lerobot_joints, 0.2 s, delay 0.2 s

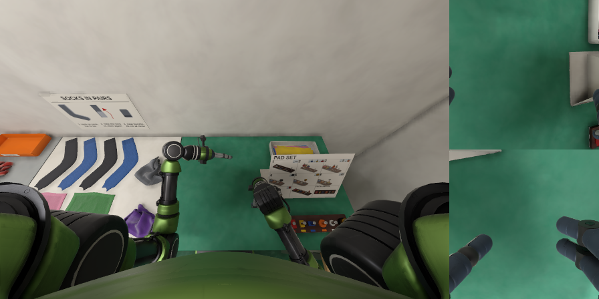R joints -30 -33 143 -21 -76 -149, 291 -144 989, 0 0 -100, -100 4 0, 60, tips 0 -39 145, 12 38 147, -12 38 147. L joints -4 -5 126 60 -92 102, 456 46 1061, 31 -38 -87, -13 -93 36, 126, tips 0 75 145, 12 -74 147, -12 -74 146. Torso joints 722. Base. Head 0 58. Camera 100 0 1713, 53 0 -85, 0 -100 0
{"right_j1.pos": -29.8, "right_j2.pos": -33.3, "right_j3.pos": 143.5, "right_j4.pos": -20.6, "right_j5.pos": -75.7, "right_j6.pos": -149.1, "right_grip.pos": 47, "right_thumb_x.pos": 0.0, "right_thumb_y.pos": -39.0, "right_thumb_z.pos": 145.5, "right_index_x.pos": 11.5, "right_index_y.pos": 37.9, "right_index_z.pos": 146.8, "right_middle_x.pos": -11.5, "right_middle_y.pos": 38.0, "right_middle_z.pos": 146.9, "left_j1.pos": -4.5, "left_j2.pos": -5.4, "left_j3.pos": 126.4, "left_j4.pos": 60.5, "left_j5.pos": -91.8, "left_j6.pos": 101.6, "left_grip.pos": 100, "left_thumb_x.pos": 0.0, "left_thumb_y.pos": 75.4, "left_thumb_z.pos": 145.3, "left_index_x.pos": 11.5, "left_index_y.pos": -73.9, "left_index_z.pos": 146.8, "left_middle_x.pos": -11.5, "left_middle_y.pos": -73.8, "left_middle_z.pos": 146.4, "t1.pos": 721.9, "forward.pos": 0.0, "left.pos": 0.0, "turn_left.pos": 0.0, "pan.pos": 0.0, "tilt.pos": 58.0}

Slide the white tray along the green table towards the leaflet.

{"right_j1.pos": -29.7, "right_j2.pos": -33.6, "right_j3.pos": 142.5, "right_j4.pos": -20.6, "right_j5.pos": -74.4, "right_j6.pos": -148.7, "right_grip.pos": 48, "right_thumb_x.pos": 0.0, "right_thumb_y.pos": -39.0, "right_thumb_z.pos": 145.5, "right_index_x.pos": 11.5, "right_index_y.pos": 37.9, "right_index_z.pos": 146.8, "right_middle_x.pos": -11.5, "right_middle_y.pos": 37.6, "right_middle_z.pos": 147.0, "left_j1.pos": -4.5, "left_j2.pos": -5.7, "left_j3.pos": 125.5, "left_j4.pos": 60.4, "left_j5.pos": -91.2, "left_j6.pos": 100.5, "left_grip.pos": 100, "left_thumb_x.pos": 0.0, "left_thumb_y.pos": 74.5, "left_thumb_z.pos": 145.5, "left_index_x.pos": 11.5, "left_index_y.pos": -73.6, "left_index_z.pos": 146.5, "left_middle_x.pos": -11.5, "left_middle_y.pos": -74.2, "left_middle_z.pos": 146.2, "t1.pos": 737.9, "forward.pos": -0.1, "left.pos": 0.0, "turn_left.pos": 0.0, "pan.pos": 0.1, "tilt.pos": 58.0}
